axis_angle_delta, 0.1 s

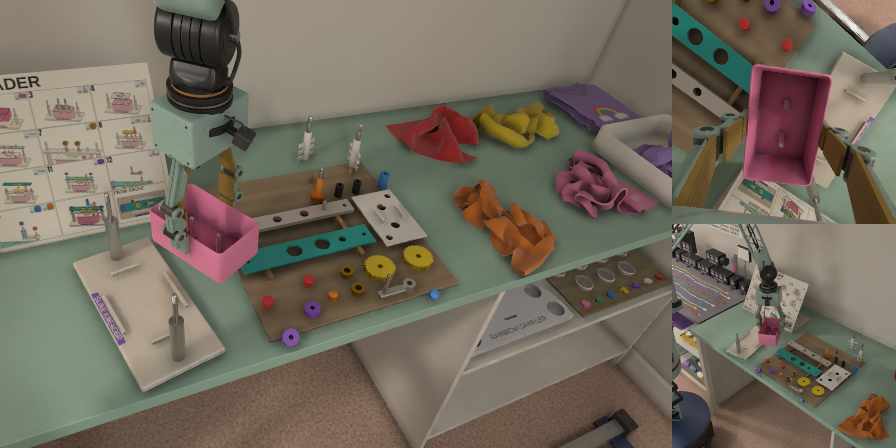R 435 492 136, 2 1 -100, -87 -49 -2, 99. Base. Camera 234 -187 780, 42 62 -66, 88 -45 14

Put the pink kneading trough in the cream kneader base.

position: -5.8 -2.5 -1.0; rotation: -0.09 0.11 -0.99 10.4; gripper: 8.9
base: 0.0 0.0 0.0
